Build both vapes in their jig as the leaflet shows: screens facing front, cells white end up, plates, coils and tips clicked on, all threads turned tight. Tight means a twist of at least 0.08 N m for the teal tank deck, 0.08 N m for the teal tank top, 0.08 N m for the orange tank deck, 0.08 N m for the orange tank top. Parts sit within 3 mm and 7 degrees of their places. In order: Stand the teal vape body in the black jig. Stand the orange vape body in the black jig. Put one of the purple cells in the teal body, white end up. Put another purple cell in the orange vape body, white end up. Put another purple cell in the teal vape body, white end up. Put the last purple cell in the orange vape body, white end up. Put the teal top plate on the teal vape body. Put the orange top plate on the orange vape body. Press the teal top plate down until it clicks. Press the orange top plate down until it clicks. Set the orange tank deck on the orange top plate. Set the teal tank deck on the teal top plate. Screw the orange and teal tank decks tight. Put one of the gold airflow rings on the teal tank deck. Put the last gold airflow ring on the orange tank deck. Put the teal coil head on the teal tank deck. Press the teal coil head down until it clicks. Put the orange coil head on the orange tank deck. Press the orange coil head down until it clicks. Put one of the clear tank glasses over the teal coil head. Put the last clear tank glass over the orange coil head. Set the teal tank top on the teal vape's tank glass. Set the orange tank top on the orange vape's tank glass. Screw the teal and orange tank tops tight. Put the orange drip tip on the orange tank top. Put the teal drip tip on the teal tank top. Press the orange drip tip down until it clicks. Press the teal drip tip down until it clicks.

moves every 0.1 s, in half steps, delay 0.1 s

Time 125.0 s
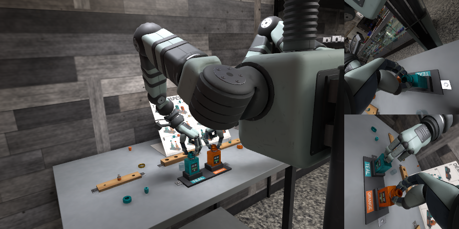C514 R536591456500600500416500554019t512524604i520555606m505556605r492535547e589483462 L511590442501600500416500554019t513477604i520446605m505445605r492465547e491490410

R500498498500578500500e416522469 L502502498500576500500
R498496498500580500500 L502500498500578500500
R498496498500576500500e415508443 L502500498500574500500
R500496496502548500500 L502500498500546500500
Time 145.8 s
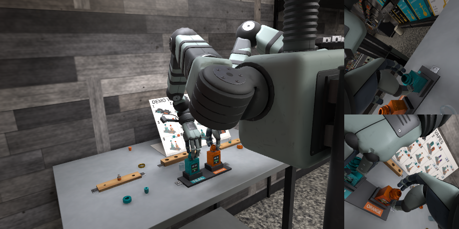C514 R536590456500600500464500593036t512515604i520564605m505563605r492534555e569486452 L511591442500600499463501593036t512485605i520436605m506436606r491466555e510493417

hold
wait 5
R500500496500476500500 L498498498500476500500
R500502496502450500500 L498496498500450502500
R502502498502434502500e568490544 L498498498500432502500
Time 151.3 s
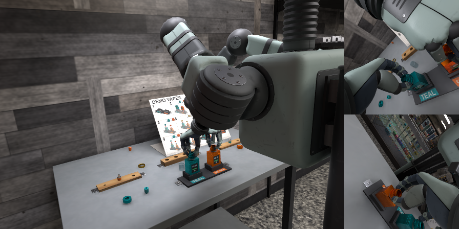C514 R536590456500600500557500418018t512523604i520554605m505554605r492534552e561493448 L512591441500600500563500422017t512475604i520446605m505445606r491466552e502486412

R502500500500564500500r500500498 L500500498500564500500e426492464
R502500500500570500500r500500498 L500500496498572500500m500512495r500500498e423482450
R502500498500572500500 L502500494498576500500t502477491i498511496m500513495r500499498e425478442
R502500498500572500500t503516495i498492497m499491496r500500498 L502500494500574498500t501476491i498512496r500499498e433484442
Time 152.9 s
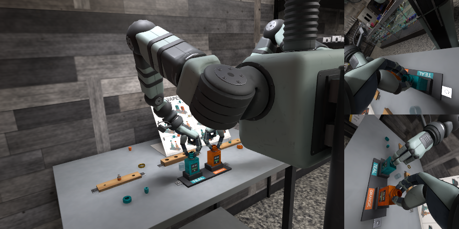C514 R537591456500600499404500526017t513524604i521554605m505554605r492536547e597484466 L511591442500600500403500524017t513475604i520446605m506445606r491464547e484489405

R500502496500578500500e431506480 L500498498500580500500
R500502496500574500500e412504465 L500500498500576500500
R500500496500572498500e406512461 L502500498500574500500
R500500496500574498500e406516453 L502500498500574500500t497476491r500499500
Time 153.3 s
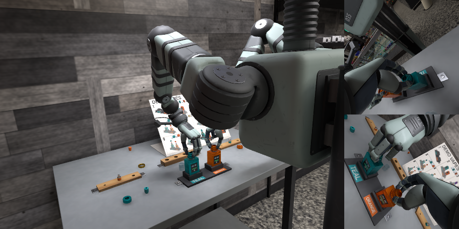C514 R537591456500600500436500577016t510525603i521553605m505555605r492536547e581485459 L511591442501600500436500577017t517475605i520445605m505447605r491464547e498491413

R498500498500578498500 L500500498500576500500
R500500498500556500500t508519493m500487494 L500500498500556500500t494476491m500510496
R500500498502526500500
Lt489477491i498514495
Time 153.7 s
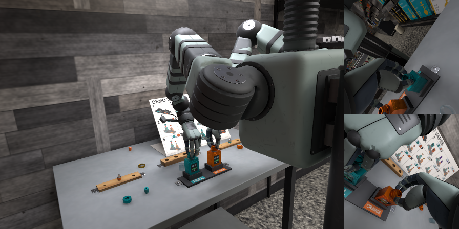C514 R536590456500600501464499593013t510526603i521552604m506553605r492536547e569486451 L511590442501600500464500593015t520474604i520444606m504447606r491463547e510493417

hold
Lt488478491
Rt507516495i498492498m499491496 Lt489481493i498513496m500509496
Rt503507498i499497499m499496498 Lt496492498i499505499m500504498
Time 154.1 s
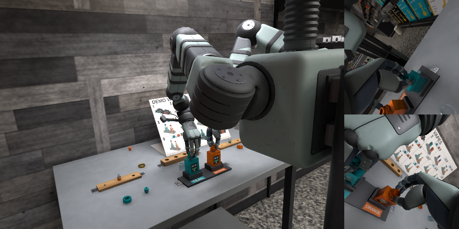C514 R536590456500600501464499593014t510526603i521552604m506553605r492536547e568486451 L511590442500600500464500593013t514472604i520447605m504446606r491463547e510492417

Rt500499500i500501500m500501500 L500504498t506501500i500497501m500501500
Lt506502500i501496501
Rt500499500 Lt505502500i500496501m500500499
R500502496i500501500m500501500 Lt502502500i500497500m500499499
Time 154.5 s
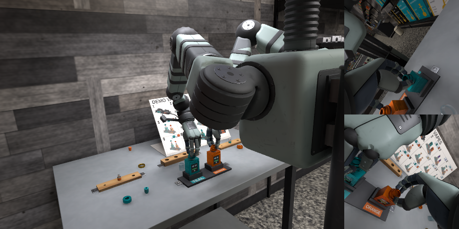C514 R536590456500600501464499593017t509524603i521553604m506554605r492536547e568486450 L511590442501600500464501593018t519475604i520443606m504445606r491463547e510493417

Rt501498500i500502500m500503500 L498502498t501503500i500497500m500498500
Rt501493500i500507500m500508500r500499502 Lt499507500i500494500m500493500r500501502
Rt503490501i500511501m500510501r500499504 Lt496509500i500492500m501490500r500502505
Ri499511501m500507501r500499504 Lt494507500i500495499m501490499r500502506
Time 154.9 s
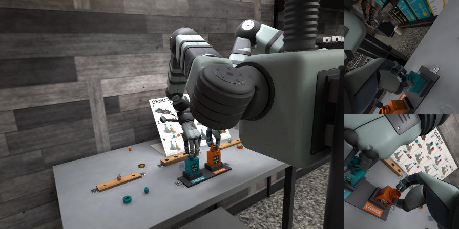C514 R536590456500600501464499593029t510518603i521560604m506561605r492535549e568486450 L511591442501600500464500593030t519481604i520437606m504439606r491465549e510493417

Rt502496501i499504501r500499505 Li500499499m501497499r500501505
Rr500499504 Lt496502500i500501500m500501500r500501503
Rt500501500r500500504 Lr500500502
Rt500501500r500500502
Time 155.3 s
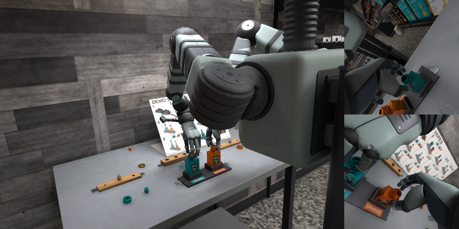C514 R536590456500600501464499593036t512515604i520564605m506564606r492534555e568486450 L511590442501600500463500593036t513485604i520436605m505436605r491466555e510492417

R500500498 Lr500500501
hold
hold
R502500498
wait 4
R498500496
hold
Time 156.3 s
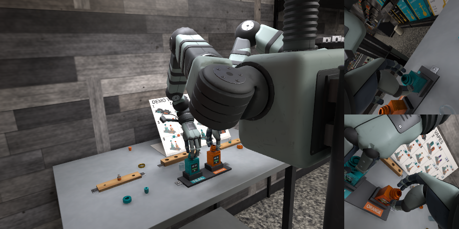C514 R536591456500600501464500593036t512515604i520564605m506564606r492534555e568486450 L511590442501600500463500593036t513485604i520436605m505436605r491466555e510492417

hold
hold
R502500498500482500500
R504500500500464500500
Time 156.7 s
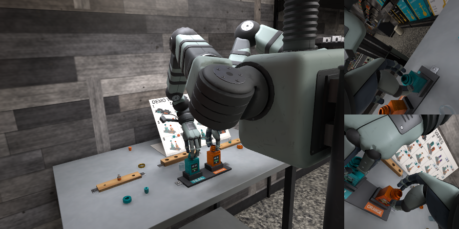C514 R536591456500600500460500591036t512515604i520564605m506564606r492534555e569486451 L511590442501600500463500593036t513485604i520436605m505436605r491466555e510492417

R504500500500450500500 L502500498
R504498500500448502500
R502498500500466502500
R502498498
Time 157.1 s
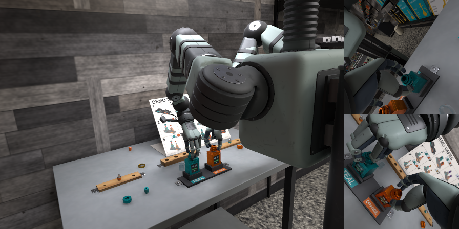C514 R536591456500600500432500574036t512515604i520564605m506564606r492534555e580486460 L511591442500600500463500593036t513485604i520436605m505436605r491466555e510493417

hold
hold
hold
hold
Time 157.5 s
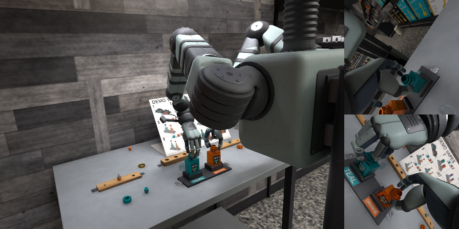C514 R536591456500600500432500573036t512515604i520564605m506564606r492534555e581486460 L511591442501600500463500593036t513485604i520436605m505436605r491466555e510493417

Rt500503500i500496500m500496500
Rt500505500i500494500m500494500
hold
Rt500504500i500494500m500494500
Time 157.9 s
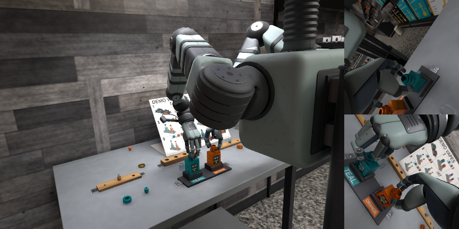C514 R536591456500600500432500574027t512519604i520559605m506559606r492534555e581486460 L511591442501600500463500593036t513485604i520436605m505436605r491466555e510493417

Rt500504500i500494500m500494500
Rt500504500i500494500m500494500
Rt500504500i499500500m500494500
Rt501506499i499496499m499496498
Rt502517495i498491497m499492496r500500498
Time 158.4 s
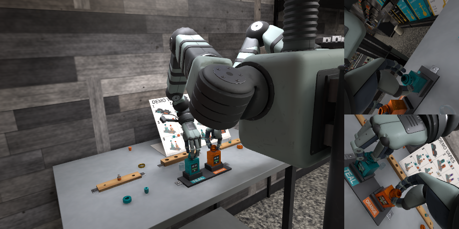C514 R536591456500600500432500574020t513522605i520554606m505554606r492534555e581486460 L511591442501600500463500593036t513485604i520436605m505436605r491466555e510493417

Rt503525490i498486495m499487493
Rr500500497
Rt503525490i498486495m499484493
Rr500500498
Rt503526490i498485495m499484492r500500498
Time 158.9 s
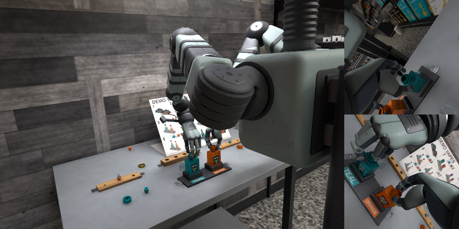C514 R536591456499600500432500574018t512523604i520553605m505555606r492534552e581486460 L511591442501600500463500593036t513485604i520436605m505436605r491466555e510492417

Rm500483492r500500498
Rt504528489r500500498
Rr500500498
Rr500501498
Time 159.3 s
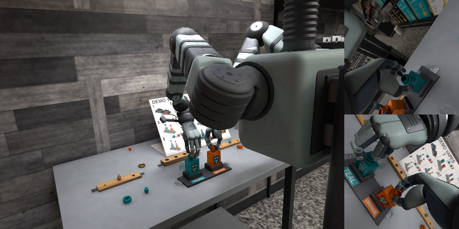C514 R536591456500600500432500574018t513523604i522553606m506555606r492534549e581486460 L511591442501600500463500593036t513485604i520436605m505436605r491466555e510492417

hold
hold
R500500496500508500500i496485494m498482491r499501499
R500500496500526500500
R500500494500542498500
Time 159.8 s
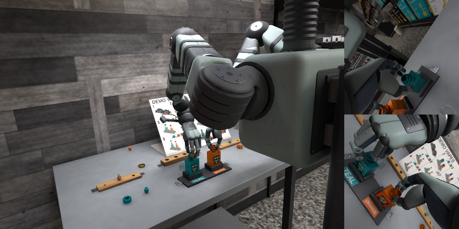C514 R536591456499600500436499577018t512523604i521553605m506555606r491535548e577486458 L511591442500600500463500593036t513485604i520436605m505436605r491466555e510492417

R500500494498552498500
R500500496498544500500e461508472
R502500496500524500500t510528489r500501499
R504500498
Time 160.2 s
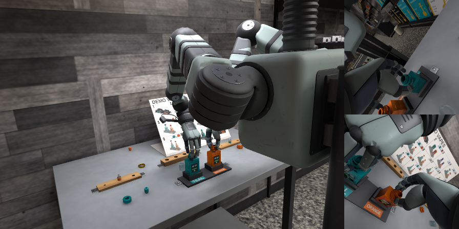C514 R536591456499600500462499593016t505524603i521551605m507555606r491536547e568486451 L511591442501600500463500593036t513485604i520436605m505436605r491466555e510493417

Rt514528489i497487495m497481490
hold
Rt514527489i497488495m498482491
Rt506514496i499494498m501491496
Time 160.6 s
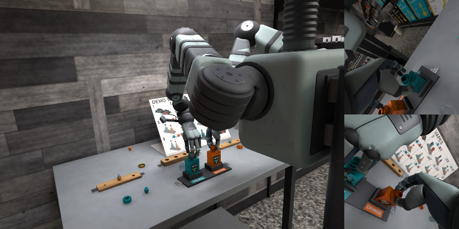C514 R536591456500600501463499593017t508524604i521552605m503554605r491537546e568486450 L511591442501600500463500593036t513485604i520436605m505436605r491466555e510493417

R502498496t498500500i500499500m502500501
Ri500499500m501502501
Rt497499499i499499499
Ri499499499m501502500
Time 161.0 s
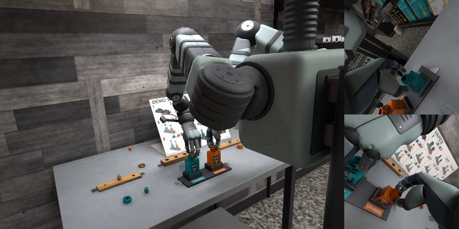C514 R536591456500600500464499593020t507522604i521554606m505555606r491537546e568486450 L511591442501600500463500593036t513485604i520436605m505436605r491466555e510493417

Rt499499499i499500499m502503499
Rt501495500i500505499m501505499r500499501
Rt504492501i500510500m500507500r500499504
Rt505494501i499511500m499506500
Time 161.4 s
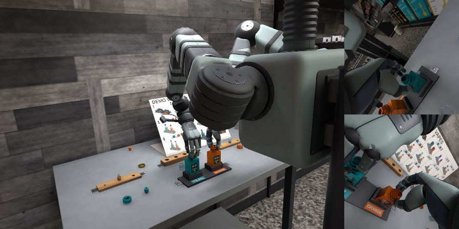C514 R536591456500600500464500593026t506519603i521557605m506559606r491536547e568486450 L511591442501600500463500593036t513485604i520436605m505436605r491466555e510493417

Rt505497501i499506501r500499504
Ri499501500r500499504
Rr500499504
Rt501500500i500499500r501499504
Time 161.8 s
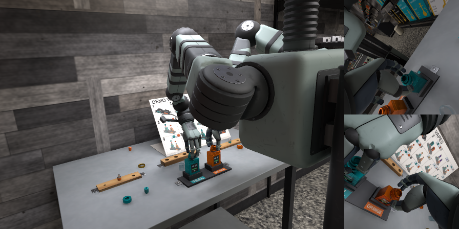C514 R536591456500600500464500593037t512515604i520564605m505564606r491535552e568486450 L511591442501600500463500593036t513485604i520436605m505436605r491466555e510493417

hold
R502500498
hold
hold
R500496498 L500494498
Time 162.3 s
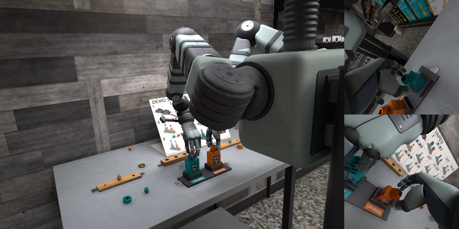C514 R536591456500600500464500593037t512515604i520564605m505564606r492534556e568486450 L511591442501600500463500593036t513485604i520436605m505436605r491466555e510493417

R504476500t500496500i500504500m500503500 L500474498t500504500i500496500m500496500
R512460505500496500500m500504500 L498454500500496502500
R545474522500488500500 L484442503500478502500t500504500
R580502540500478500500e598502571 L470446508500458500500
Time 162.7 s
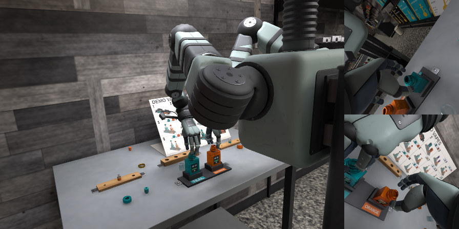C514 R538586457500600500461500592043t512512604i520567605m505567606r492534556e575481453 L510584442500600500461500592042t513488604i520433605m505433605r491466555e507488414

R597520553500472500500e635526591 L455466516500442500500i500499500
R601530556500472500500e668534585 L451488519500438500500
R597530553502474500500e679532560 L453500517500438500500
R590524545502476500500e685534532 L457500512500444500500
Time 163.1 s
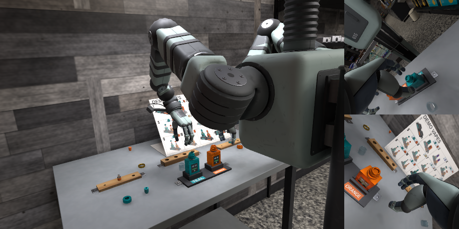C514 R560592470500600500443500582044t512511604i520568605m505568606r492534556e607487469 L500579447500600500424500565045t513489604i520432605m505432605r491466555e490488408

R588522543502476498500e692544508 L459496510500446500500
R592524547502474498500e689554482 L455498510500442500500
R599528553500472498500e681560458 L451500513500438500500
R603530556500470500500e655560440 L447500517500436500500
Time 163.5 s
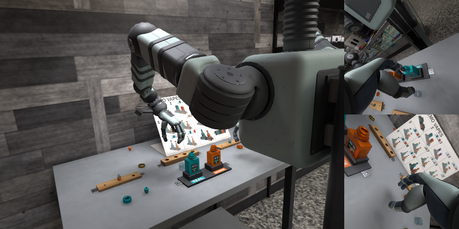C514 R576596478500600500431500572044t512511604i520568605m505568606r492534556e646497466 L492579449500600500406500533045t513489604i520432605m505432605r491466555e477491401

R603532554500468500500e617552438 L445500517502434500500
R599530549502468500500 L443500517502430502500
R590526545502472498500 L445498517500430502500
R570520534500480498500 L445500517500432500500
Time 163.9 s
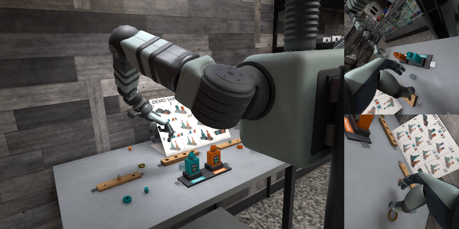C514 R597603490499600500417499555044t512511604i520568605m505568606r492534556e664505455 L480579453500600500401500484045t513489604i520432605m505432605r491466555e468492392

R549514521500486498500 L447504517502432500500
R524506509 L451514519502432500500
R508502500 L455522524500432500500
L461536526500432500500
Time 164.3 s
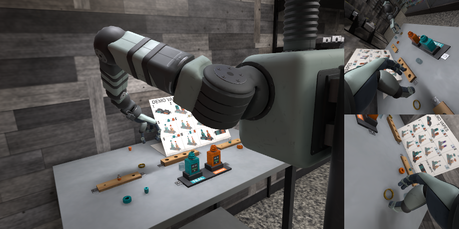C514 R605606494500600500412500548044t512511604i520568605m505568606r492534556e665505455 L468581458501600500425500434045t513489604i520432605m505432605r491466555e463495386

L466548530500432502500e486534499
L470560534500432502500
L474568537500432502500
L476570537502434502500
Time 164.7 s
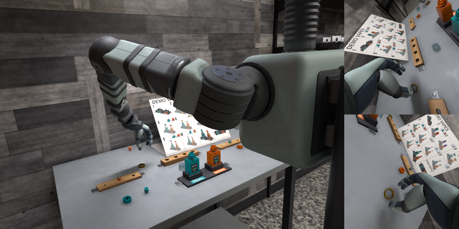C514 R605606494500600500412500548044t512511604i520568605m505568606r492534556e665505455 L462592465500600499461500408045t513489604i520432605m505432605r491466555e461502388

L480564533502440502500
L487550525502454500500
L491532516500470500500
L496514506500486502500
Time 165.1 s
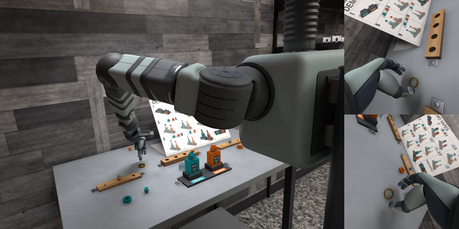C514 R605606494500600500412500548044t512511604i520568605m505568606r492534556e665505455 L458604471501600500498500400045t513489604i520432605m505432605r491466555e462510393

L498504500
L500500496502500500500
hold
hold
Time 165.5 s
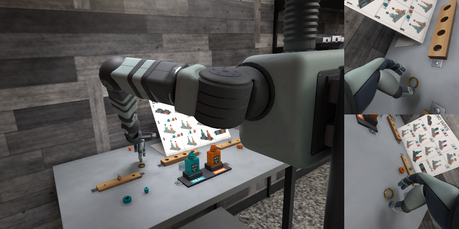C514 R605606494500600500412500548044t512511604i520568605m505568606r492534556e665505455 L458605472500600500502500400045t513489604i520432605m505432605r491466555e463511393

hold
R500500496 L498502498
R494516496 L496516498
R490534495 L492532498
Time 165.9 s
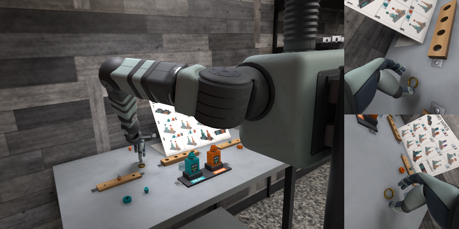C514 R605607494500600500412500548044t512511604i520568605m505568606r492534556e665506455 L457606472500600501502501400045t513489604i520432605m505432605r491466555e463512394

R494540496 L494540498
R498534496e500538508 L498536498
R500518498e504524502 L500520498
R500506496
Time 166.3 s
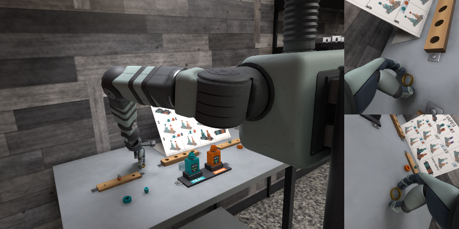C514 R604614494500600500412500548044t512511604i520568605m505567605r492534556e666514456 L457614472500600500502500400045t513489604i520432605m505432605r491466555e463517395

Rm500501500
hold
Rt501499500 L500500498
L500500498
L500500498
R502502496i500501500 L500502498
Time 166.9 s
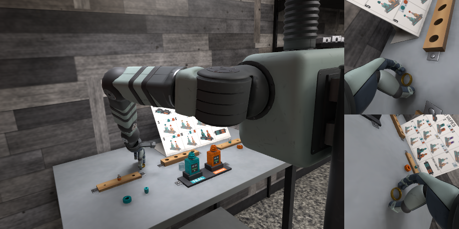C514 R604614494500600500412499548044t512511604i520568605m505568605r492534556e666514456 L457614472500600500502500400045t513489604i520432605m505432605r491466555e463517396

R502504496
hold
Rt501499501
Rm500501501
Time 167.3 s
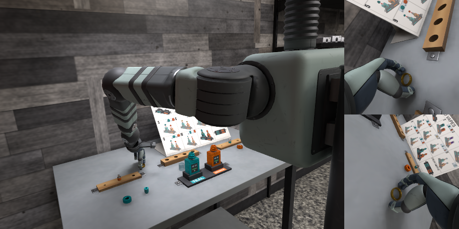C514 R604614494500600501412499548044t512511604i520568605m505568605r492534556e666514456 L457614472500600501502501400045t513489604i520432605m505432605r491466555e463518396

hold
Rm500501500
R502502494 Lm501499500
hold
Rt501499500
hold
